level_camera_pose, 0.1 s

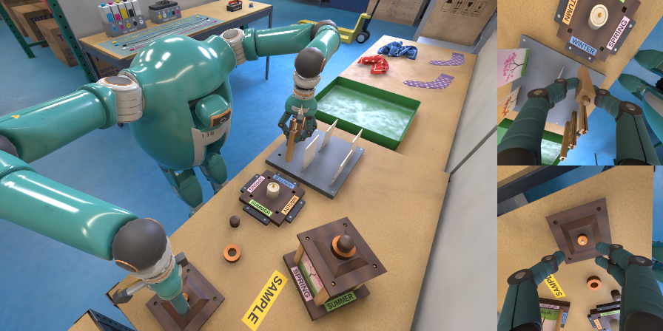R -151 560 148, 1 100 0, -59 1 81, 45, tips 0 -32 145, 12 31 147, -12 30 146. L 152 483 585, 0 100 1, -97 -1 25, 20, tips 0 19 145, 12 -8 146, -12 -29 147. Base. Camera 647, 1 73 68, 100 -1 0
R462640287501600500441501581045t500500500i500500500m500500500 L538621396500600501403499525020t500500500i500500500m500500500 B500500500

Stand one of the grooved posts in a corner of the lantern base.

Rt500501500 L538622381500600500403500524006t500488496i500514493
